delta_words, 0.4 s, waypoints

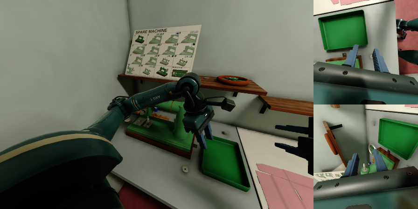R 334 203 205, 16 50 85, -8 86 -50, 37. L 172 279 265, 38 91 -14, -69 18 -70, 37. Base. Head 44 27. Camera 1268, 0 46 89, 100 0 0

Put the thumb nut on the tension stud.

L left 49 down 148 away 9 tipaway 7 ccw 6 tipleft 23 B500500500 E500500
